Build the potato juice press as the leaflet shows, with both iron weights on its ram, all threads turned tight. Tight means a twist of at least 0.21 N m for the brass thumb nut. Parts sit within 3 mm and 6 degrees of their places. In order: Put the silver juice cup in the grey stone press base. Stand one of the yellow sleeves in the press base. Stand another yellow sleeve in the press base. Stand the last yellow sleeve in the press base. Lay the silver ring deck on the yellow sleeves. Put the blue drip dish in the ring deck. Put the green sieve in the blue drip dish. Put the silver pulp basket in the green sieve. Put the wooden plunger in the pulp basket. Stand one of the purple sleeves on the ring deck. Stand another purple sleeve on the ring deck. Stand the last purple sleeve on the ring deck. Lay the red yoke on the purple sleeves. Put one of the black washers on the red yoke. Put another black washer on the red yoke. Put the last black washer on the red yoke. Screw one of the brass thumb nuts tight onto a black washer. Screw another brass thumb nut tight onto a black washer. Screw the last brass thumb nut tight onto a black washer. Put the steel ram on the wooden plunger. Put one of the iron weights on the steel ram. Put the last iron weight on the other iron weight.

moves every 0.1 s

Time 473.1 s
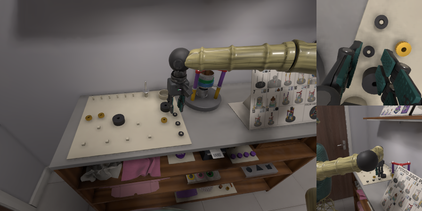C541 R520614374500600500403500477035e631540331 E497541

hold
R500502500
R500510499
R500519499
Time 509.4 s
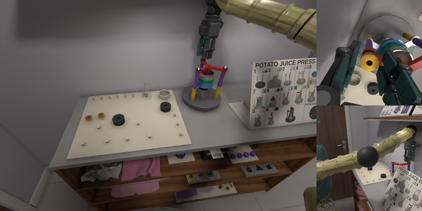C541 R559572428500600499533500405039e627535332 E497541

hold
R499499499500501500478
hold
hold
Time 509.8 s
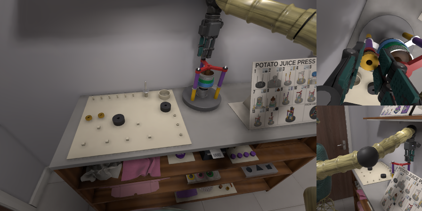C541 R559572428500600499532499405026e627536332 E497541

hold
hold
R499500500500513500500e499488495
R499500500500534500500
R499500500500547499500
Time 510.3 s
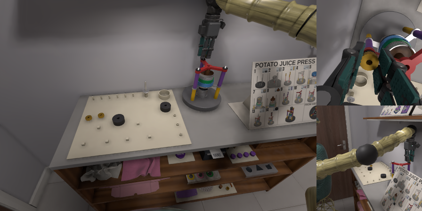C541 R559572428499600500509500400026e627532331 E497541

R499500500500550499500e498490497
R499500500500551499500
R499500500500552499500e497491497
R499500500500553499500
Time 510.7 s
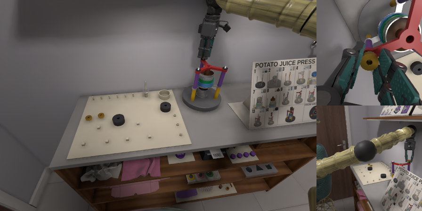C541 R559572428500600500437500422026e626527329 E497541

R499500501499553500500e497491497
R499500501500553500500
R499500501500554499500e496491498
R499500501499553499500
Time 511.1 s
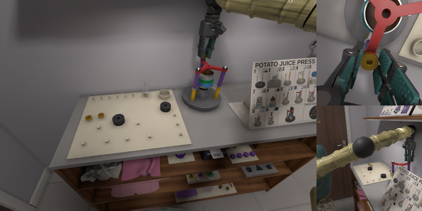C541 R559572428500600500400500491026e625523328 E497541

R499500501500553500500e496490497
R499500501500553499500
R499500501500553499500e495489497
R499500501500554499500
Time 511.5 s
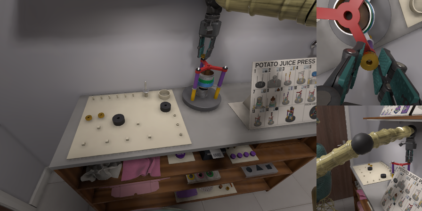C541 R559572428500600500424500565026e623518327 E497541

R499500501500554499500e494488496
R499500501500553499500
R499500501500553499500e492487496
R499500501500552499500
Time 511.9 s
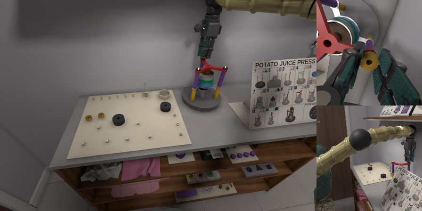C541 R559572428500600500493500600026e620512325 E497541

R499500501499549499500e492488497
R499500501499539499500
R499500500500523500500
R499500500500511500513
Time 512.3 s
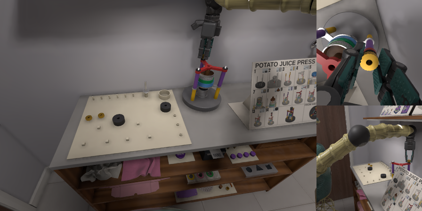C541 R559572428500600500548500588026e618508323 E497541

hold
hold
hold
R500500500500490500500
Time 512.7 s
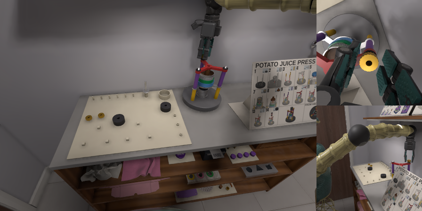C541 R559572428500600500551500586039e617508323 E497541

R500500500500469500500e506511503
R500500500500453500500
R500500500500447500500e509515504
R499499500500446501500
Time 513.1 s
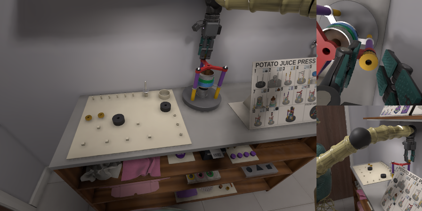C541 R559572428501600500493500600039e620512325 E497541

R500500500500447501500e508514504
R500500499500447500500e508514504
R499500499500447500500
R499499500500447500500e505512504
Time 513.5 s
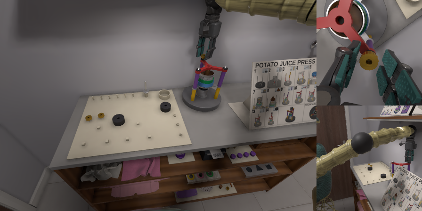C541 R559572428500600500424500565039e623518326 E497541

R499499500500446501500
R500500500500446501500e505513503
R500500500500447500500
R500500500501447500500e504511503
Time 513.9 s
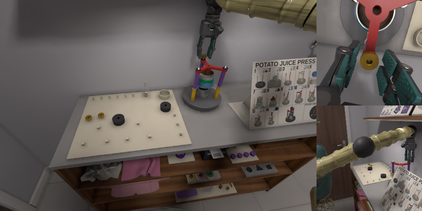C541 R559572428500600500400500490039e624523328 E497541

R499500499501447500500
R500500499500447500500e504511503
R499499500500447500500
R499501500500447501500e502511505
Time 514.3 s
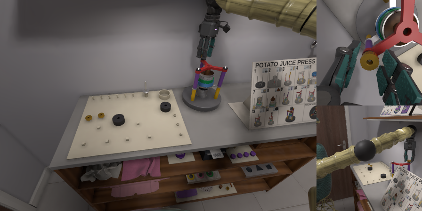C541 R559572428500600500438500422039e626527329 E497541

R499500500500448500500
R500499500500449500500e502510503
R499499499500449500500
R500500499500456500500e502508502
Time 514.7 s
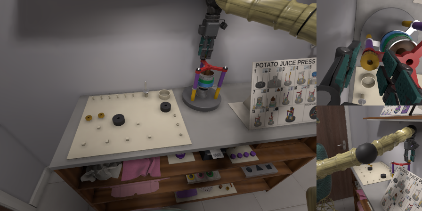C541 R559572428500600500510500401039e627531331 E497541

R499500500500475501500
R499500500500492501500
hold
hold
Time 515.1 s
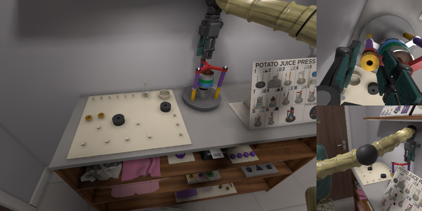C541 R559572428499600500532500405039e627532331 E497541

R500499500500500499478
hold
hold
R499500500
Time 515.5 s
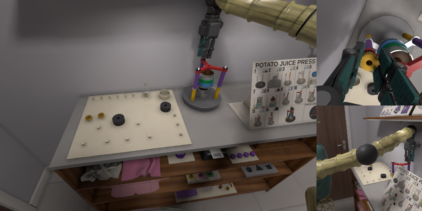C541 R559572428500600499532499405026e627532331 E497541

R499500500500507500500
R499500500500526500500
R499500500500543500500e500494497
R499500500500549500500
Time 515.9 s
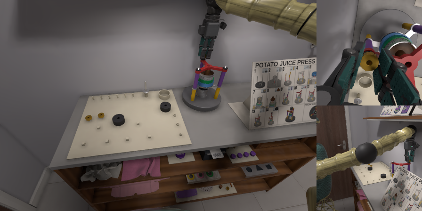C541 R559572428500600500497500400026e627530331 E497541

R499500500500550499500e498493498
R499500500500552499500
R499500501500553499500e497492498
R499500501500553500500
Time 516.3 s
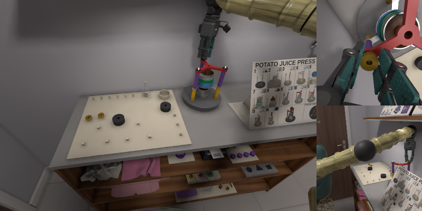C541 R559572428500600500428500430026e626527330 E497541

R499500501500553500500e497491498
R499500501500553499500
R499500501500553499500e496490497
R499500501500554499500
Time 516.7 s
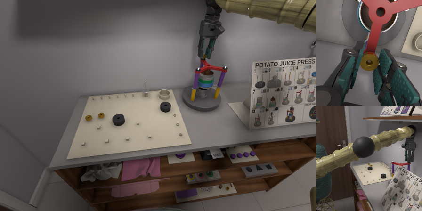C541 R559572428500600500400500503026e625522328 E497541

R499500501500553499500e495489497
R499500501500553499500
R499500501500553499500e495489497
R499500501500554499500
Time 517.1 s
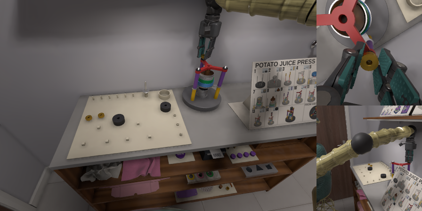C541 R559572428500600500432500574026e623518327 E497541

R500500501500553499500e494488496
R500500501500553499500
R500500501500553499500e492487497
R500500501499550499500
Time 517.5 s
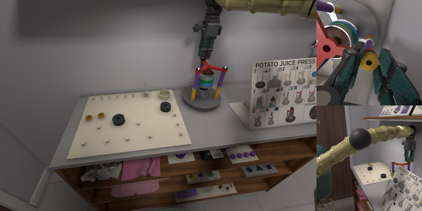C541 R559572428500600500505500600026e620512325 E497541

R499500501499545499500e491488497
R499500500500530499500
R500500500500515500513
R500500500500506500500
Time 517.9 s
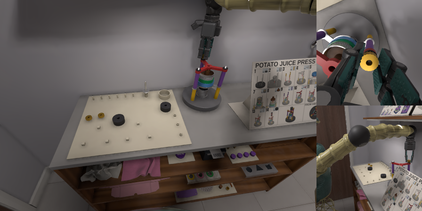C541 R559572428500600500550500587029e618508324 E497541

hold
hold
R499499500500496500500
R499499500500478500500e504507502
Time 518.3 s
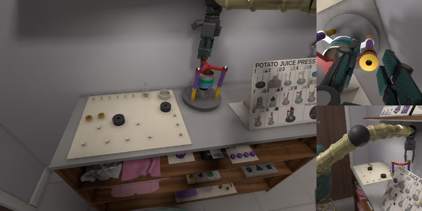C541 R559572428500600500549500587039e617508324 E497541

R499500500500458500500
R500501500500448500500e509515504
R500500499500447501500
R500500500500447501500e509515503
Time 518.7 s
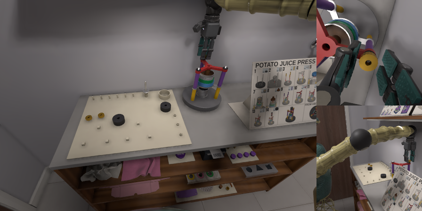C541 R559572428500600500482500598039e621514325 E497541

R500499500501447500500
R499500500501447500500e507513504
R499499499500447500500
R500501499500447500500e505513504
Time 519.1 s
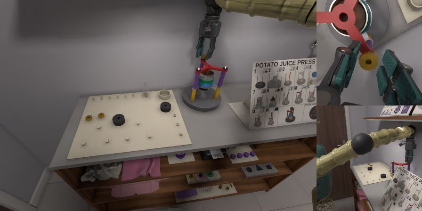C541 R559572428500600500417500555039e623519327 E497541

R500500500500446500500
R500500500500446500500e504513504
R499499500500447500500
R499500500500447501500e504511504
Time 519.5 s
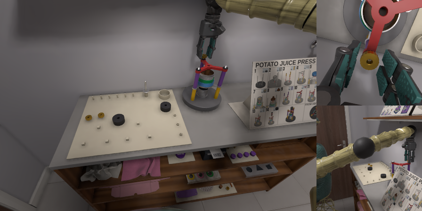C541 R559572428500600500402500478039e625524328 E497541

R500499500500447501500
R500500500500447500500e503511503
R499500499500447500500
R499500499500448500500e502510503
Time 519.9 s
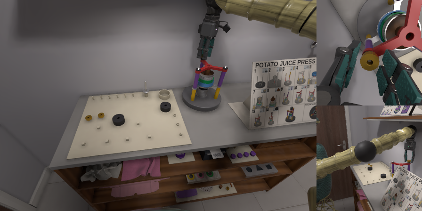C541 R559572428500600500447500415039e626528330 E497541

R499499499501449500500
R499500500500449500500e501508503
R500499500500451500500
R500501500500467500500e502507502
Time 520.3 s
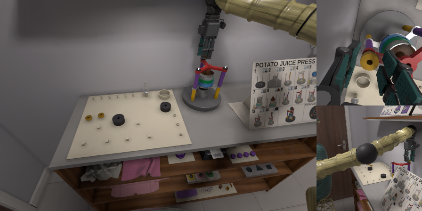C541 R559572428500600500521500402039e627531331 E497541

R499500499500487501500
hold
R499499500500500500500
hold
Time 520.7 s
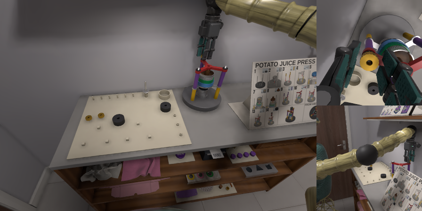C541 R559572428500600500532500405039e627533331 E497541

R500499500500500500478
hold
hold
hold
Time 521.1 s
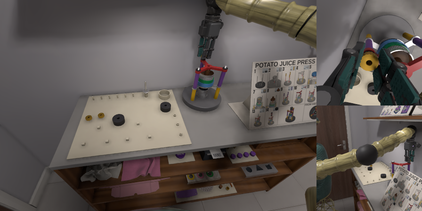C541 R559572428499600499532500405026e627533331 E497541

R499500500501502500500
R499500500500517499500
R499500500500537499500e498494498
R499500500500548500500
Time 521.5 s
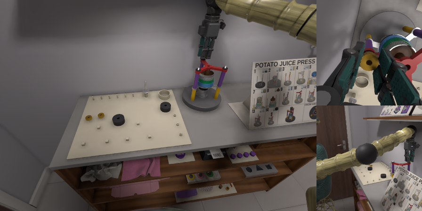C541 R559572428500600500515500401026e627531331 E497541

R499500500500551500500e498493499
R499500500500552499500
R499500501500552499500e497491498
R499500501499553499500
